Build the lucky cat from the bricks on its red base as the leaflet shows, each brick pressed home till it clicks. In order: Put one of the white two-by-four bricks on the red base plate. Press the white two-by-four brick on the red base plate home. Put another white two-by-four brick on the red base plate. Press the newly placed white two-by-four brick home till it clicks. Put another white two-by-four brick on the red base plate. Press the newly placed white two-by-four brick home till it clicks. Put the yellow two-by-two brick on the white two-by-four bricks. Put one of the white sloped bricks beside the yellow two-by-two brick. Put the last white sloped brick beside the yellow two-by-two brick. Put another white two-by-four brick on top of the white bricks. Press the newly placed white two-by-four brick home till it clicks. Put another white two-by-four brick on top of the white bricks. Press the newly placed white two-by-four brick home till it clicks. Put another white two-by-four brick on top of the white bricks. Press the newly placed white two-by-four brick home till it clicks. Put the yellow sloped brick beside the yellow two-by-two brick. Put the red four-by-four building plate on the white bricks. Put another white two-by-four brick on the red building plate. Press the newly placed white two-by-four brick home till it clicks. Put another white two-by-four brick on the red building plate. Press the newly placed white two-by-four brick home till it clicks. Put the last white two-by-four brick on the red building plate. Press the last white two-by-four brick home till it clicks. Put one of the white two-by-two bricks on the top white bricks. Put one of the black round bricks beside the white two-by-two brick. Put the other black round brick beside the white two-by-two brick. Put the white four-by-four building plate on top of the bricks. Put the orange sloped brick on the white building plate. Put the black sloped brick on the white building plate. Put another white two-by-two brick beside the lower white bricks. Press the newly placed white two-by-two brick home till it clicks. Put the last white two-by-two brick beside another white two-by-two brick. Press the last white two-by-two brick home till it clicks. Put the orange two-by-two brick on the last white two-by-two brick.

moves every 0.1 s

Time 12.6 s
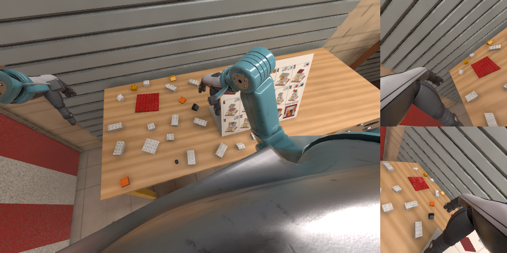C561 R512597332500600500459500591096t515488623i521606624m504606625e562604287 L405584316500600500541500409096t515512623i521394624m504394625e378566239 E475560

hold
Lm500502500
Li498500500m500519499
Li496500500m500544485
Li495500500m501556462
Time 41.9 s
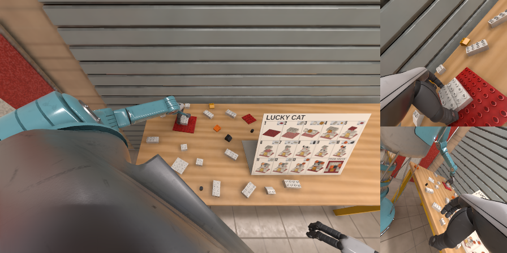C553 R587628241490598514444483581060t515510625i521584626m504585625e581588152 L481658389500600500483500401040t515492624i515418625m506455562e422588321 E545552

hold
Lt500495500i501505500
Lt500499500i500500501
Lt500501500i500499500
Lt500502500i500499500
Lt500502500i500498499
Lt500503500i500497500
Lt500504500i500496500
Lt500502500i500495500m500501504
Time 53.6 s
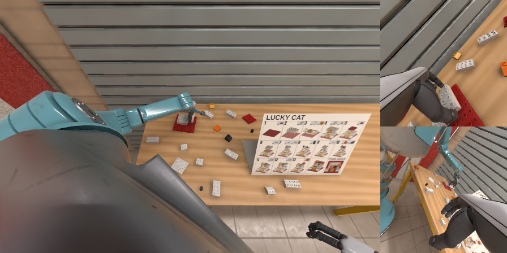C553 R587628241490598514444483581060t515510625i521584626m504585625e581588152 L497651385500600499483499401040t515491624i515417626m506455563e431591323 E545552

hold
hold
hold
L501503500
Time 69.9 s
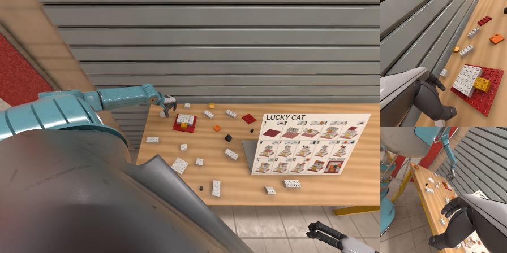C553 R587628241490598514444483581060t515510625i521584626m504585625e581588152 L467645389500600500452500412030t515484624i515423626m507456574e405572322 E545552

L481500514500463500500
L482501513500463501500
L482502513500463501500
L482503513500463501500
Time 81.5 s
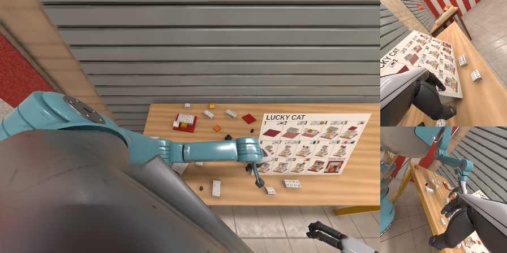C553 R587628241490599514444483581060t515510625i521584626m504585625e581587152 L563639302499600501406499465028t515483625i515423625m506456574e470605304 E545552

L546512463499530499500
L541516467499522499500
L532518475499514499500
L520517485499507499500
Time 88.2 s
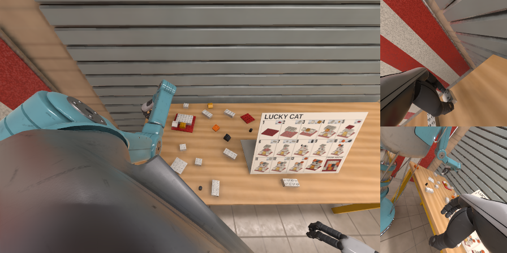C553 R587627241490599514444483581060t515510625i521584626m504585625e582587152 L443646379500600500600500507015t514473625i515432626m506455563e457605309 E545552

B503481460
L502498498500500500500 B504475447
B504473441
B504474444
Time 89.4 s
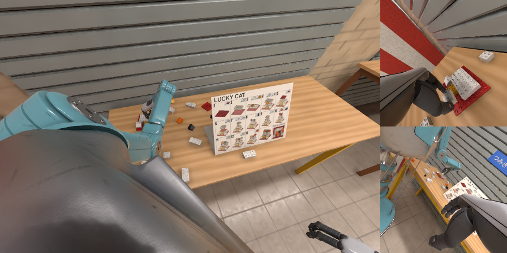C553 R587628241490598514444483581060t515510625i521584626m504585625e581588152 L443646379500600500600500507015t514473625i515432626m506455563e457605309 E545552

hold
L501505500
L501510500
L501512501
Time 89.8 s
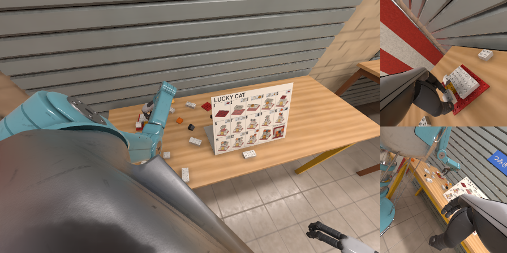C553 R587628241490598514444483581060t515510625i521584626m504585625e581588152 L443648379500600500600500507015t514473625i515432626m506455563e457605309 E545552

L501511501
L501507500
hold
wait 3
L499500500
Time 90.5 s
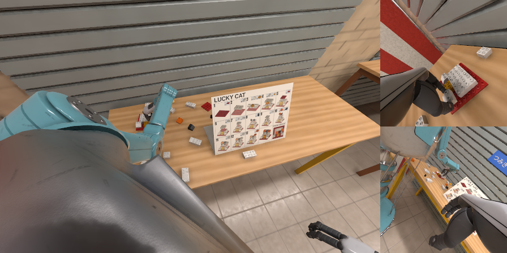C553 R587628241490598514444483581060t515510625i521584626m504585625e581588152 L443651379500600500600500507015t514473625i515432626m506455563e458605309 E545552

hold
hold
L499500500
hold
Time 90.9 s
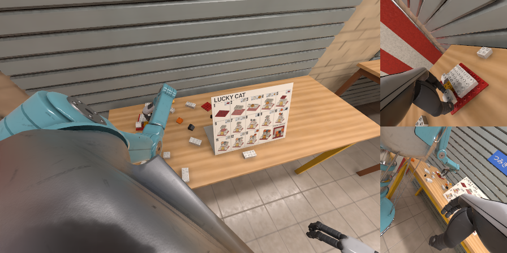C553 R587628241490598514444483581060t515510625i521584626m504585625e581588152 L443651379500600500600500507015t514473625i515432626m506455563e458605309 E545552

hold
L501503502500501500500
L501507502500502500500
L501509502500502500500
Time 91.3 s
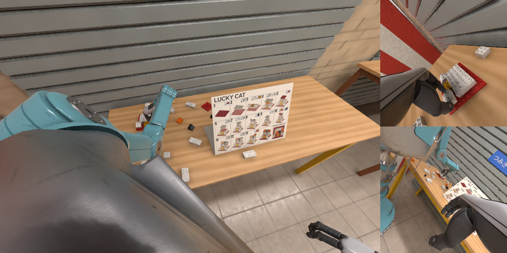C553 R587628241490598514444483581060t515510625i521584626m504585625e581588152 L443653380500600500600500506015t514473625i515432626m506455563e458605309 E545552

L500509501
L500509501
L500508501
L500507502
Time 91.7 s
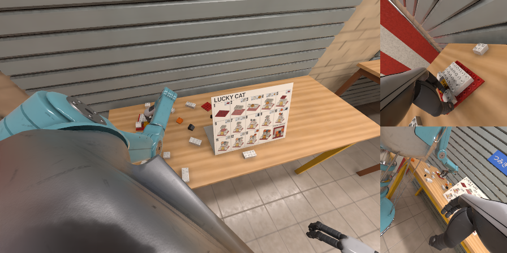C553 R587628241490598514444483581060t515510625i521584626m504585625e581588152 L443656380500600500600500505015t514473625i515432626m506455563e458605309 E545552

L500505502
L500503501
L501502500
L499501500
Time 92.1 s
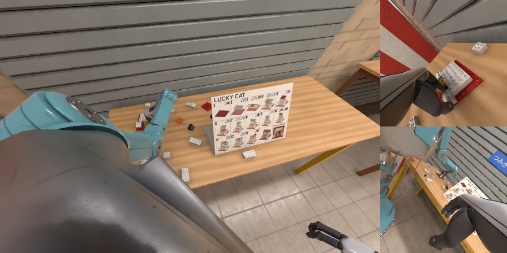C553 R587628241490598514444483581060t515510625i521584626m504585625e581587152 L443658381500600500600500505015t515473625i514432626m506455563e458604310 E545552

L498501500
L499501500
L501501500
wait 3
Lt501484495i503518495m500500501
L501502500t502475492i505525491
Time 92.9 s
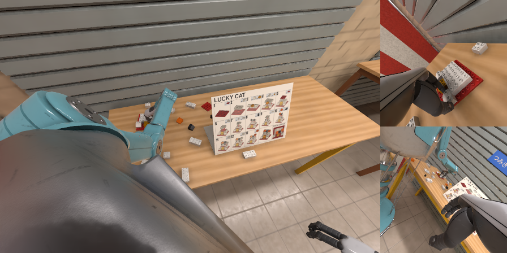C553 R587628241490598514444483581060t515510625i521584626m504585625e581588152 L443658381500600500600500505014t515473624i515432626m506455563e458604310 E545552

L500504500t502475491i505526490
L500507499i504527490m500500499
L500509499t502475492
L500511498i503526491
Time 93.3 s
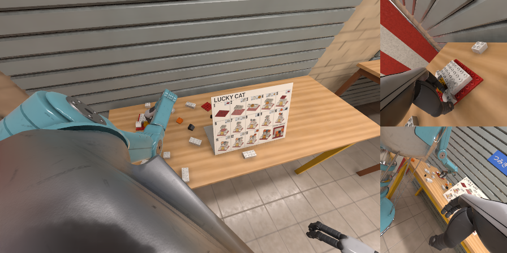C553 R587628241490598514444483581060t515510625i521584626m504585625e581588152 L443659381500600501600500505014t514473624i515433625m506455563e458604310 E545552

L500509498
hold
L500506499
L501503499
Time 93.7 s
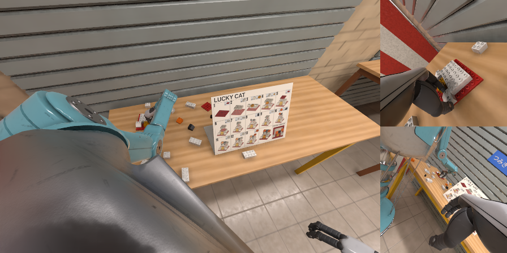C553 R587628242490598514444483581060t515510625i521584626m504585625e581588152 L443659381500600501600500505014t515473624i516433625m506455563e458604310 E545552

L501503500
L500503500
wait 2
L500502500t501481494i502520494
Lt501493499i501507499
L501500500t500501500i500499500
L501499500t500501500i501499500
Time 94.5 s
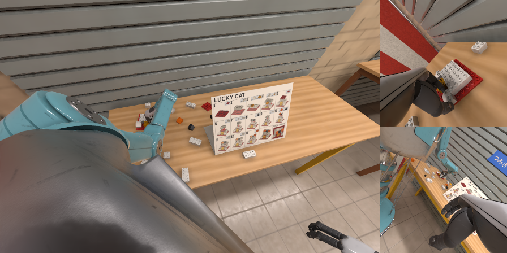C553 R587628241490598514444483581060t515510625i521584626m504585625e581587152 L443658381500600500600500505015t515474625i515431626m506455563e458604310 E545552

L501498500t500502500i500498500
L501497500t500502500i500498500
L501491500t500505500i500496500m500500502
L500486500m500501506
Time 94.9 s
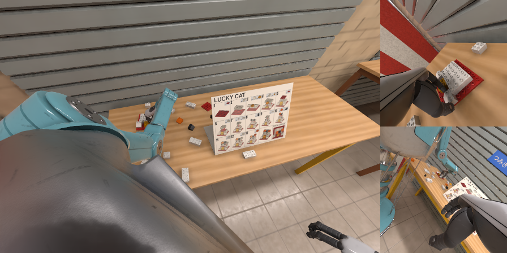C553 R587628241490598514444483581060t515510625i521584626m504585625e581587152 L444657381500600500600500505020t515476625i515428626m506455563e458604309 E545552

L500485500i500498500m500502507
L500487500i500501500m500501507
L500492500i500501500m500500506
Lt501500500
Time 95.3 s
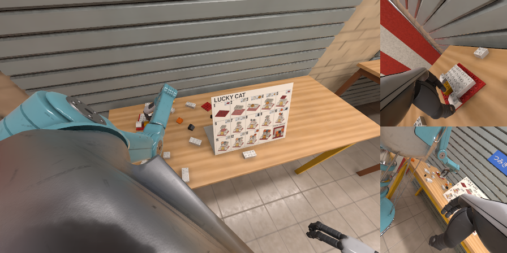C553 R587628241490598514444483581060t515510625i521584626m504585625e581587152 L444651381500600500600500505023t515480625i515427626m506457571e458605309 E545552

hold
Lm500500501
L500499501500501500500t500502500i500498500m500500501
L499498501500505500500t500507500i500492500
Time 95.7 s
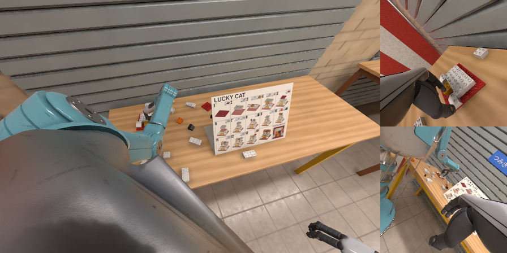C553 R587628241490598514444483581060t515510625i521584626m504585625e581588152 L444651381500600500600500504024t515480625i515426626m507457574e458604309 E545552

L499497502500509500500t500513500i500487500
L499497503500515500500t500517500i500483500
L499497504500518500500t500514500i500486500
L498498503500516500500t500509500
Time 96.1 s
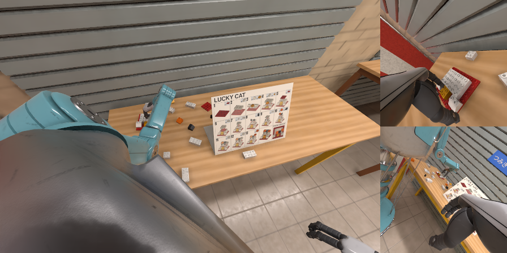C553 R587628241490598514444483581060t515510625i521584626m504585625e581588152 L443650382500600500598500482050t515497625i515408626m506457574e454606306 E545552

L499499502500511500500
L499500501500506500500
hold
hold
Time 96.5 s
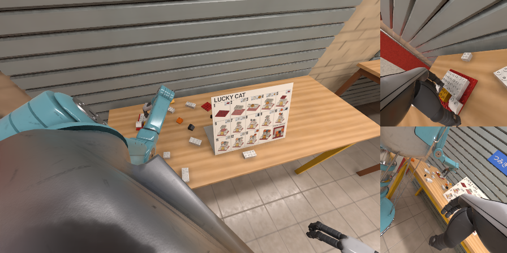C553 R587628241490598514444483581060t515510625i521584626m504585625e581588152 L443650383500600500597500474053t515500625i515407626m506457574e452607304 E545552

B500500501
B502498508
B505495520
B509491534
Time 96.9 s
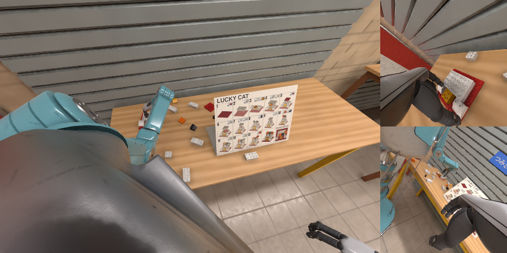C553 R587628241490598514444483581060t515510625i521584626m504585625e579588150 L443650383500600500597500474053t515500625i515407626m506457574e453607305 E545552

B513487547
B516484557
B517483565
B518482569
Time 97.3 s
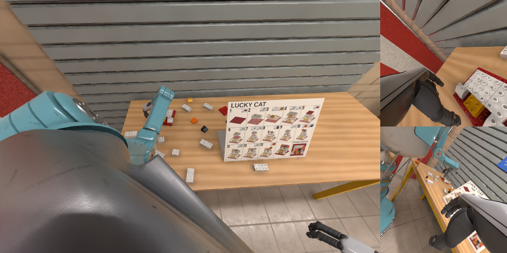C553 R587628241490598514444483581060t515510625i521584626m504585625e577588149 L443650383500600500597500474053t515500625i515407626m506457574e453607305 E545552

B519482570
B519482569
B517483565
B515485557
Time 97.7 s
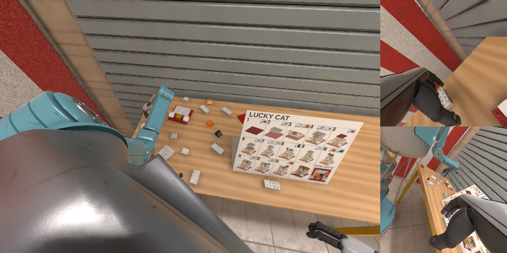C553 R587628241490598514444483581060t515510625i521584626m504585625e578587150 L443650383500600500597500474053t515500625i515407626m506457574e452607305 E545552

B513488547
B509491535
B505494521
hold
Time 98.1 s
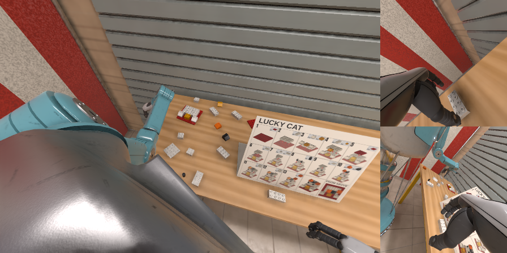C553 R587628241490598514444483581060t515510625i521584626m504585625e581587152 L443650383500600500597500474053t515500625i515407626m506457574e452607304 E545552

hold
hold
hold
L501500500
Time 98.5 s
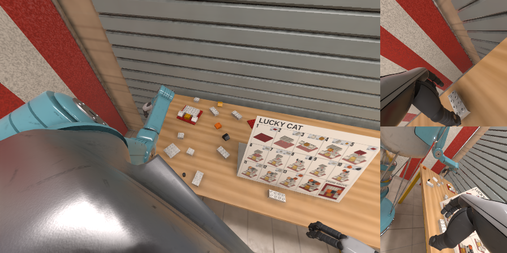C553 R587628241490598514444483581060t515510625i521584626m504585625e581588152 L443650383500600500597500475053t515500625i515407626m506457574e452607304 E545552

hold
hold
L500501500
L502507500
L503513501
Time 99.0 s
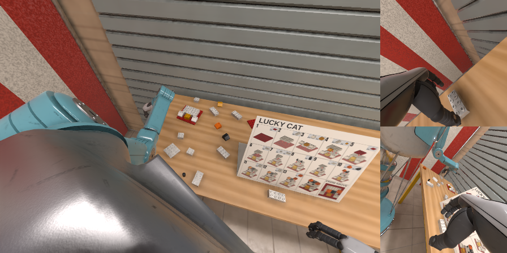C553 R587628241490598514444483581060t515510625i521584626m504585625e581588152 L443651383500600500597500475053t515500625i515407626m506457574e452607304 E545552

L502518501
L501519500
L501517500
L500513500
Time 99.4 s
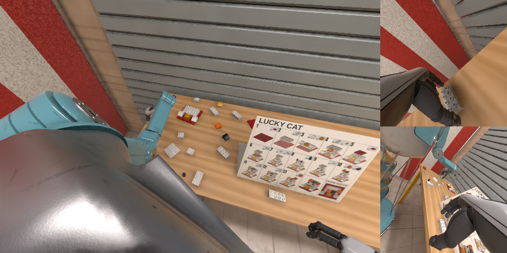C553 R587628241490598514444483581060t515510625i521584626m504585625e581588152 L444658383500600499597500475053t515500625i515407626m506457574e453607304 E545552

L500507500
L500503500
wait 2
Lt500499500i500501500
Lt500493500i500507500
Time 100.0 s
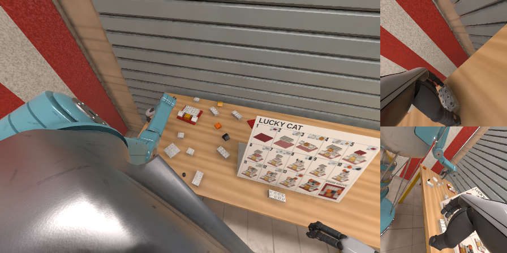C553 R587628241490598514444483581060t515510625i521584626m504585625e581588152 L444660383500600500597500475053t515500625i515407626m506457574e453607304 E545552

Lt500490500i500510500
Lt500490500i500510500
Lt500490500i500510500
Lt500502500i500499500
Lt500498500i500502500m500500499
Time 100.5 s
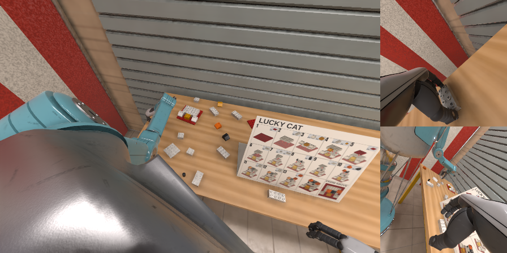C553 R587628241490598514444483581060t515510625i521584626m504585625e581588152 L444660383500600500597500475041t515492625i515415626m506457574e453607304 E545552

Lt500494500i500506500m500500497
L500498500t501492500i501508500
L501491500t501492499i501508499m500500497
L504483502500501500500t501492499i501508499m500500497
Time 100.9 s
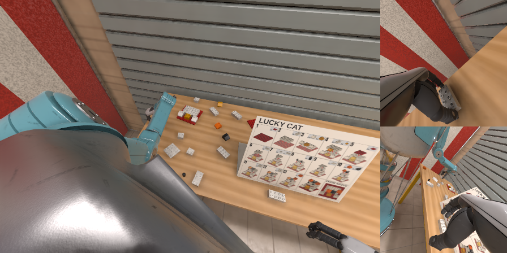C553 R587628241490598514444483581060t515510625i521584626m504585625e581588152 L444658383500600500597500474039t515491625i516417626m507457571e453607304 E545552

L515476507500510500500t500491499i500508499m500500497
L527472512500521500500m500500497
L532474514500530500500m500500497
L533476515500534500500
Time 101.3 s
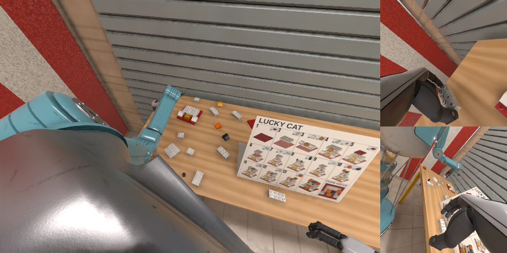C553 R587628241490598514444483581060t515510625i521584626m504585625e581588152 L455647388500600500583500444039t515491624i515417625m507456567e453607304 E545552

L533479514500536500500m500500497e487499503
L533480514500536500500e485497505
L532481514500536499500
L532482514500536499500m500499498
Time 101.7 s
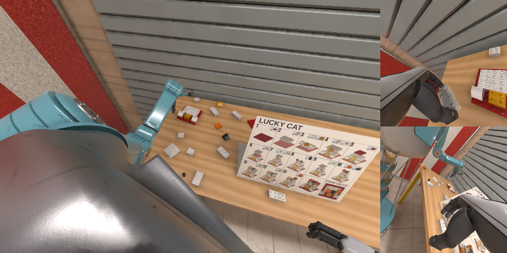C553 R587628241490598514444483581060t515510625i521584626m504585625e581587152 L470638394499600500543500410039t515491624i515417625m507456565e448606307 E545552

L532483514500536499500
L533483515500536499500
L533483515500536499500
L533484515500536499500
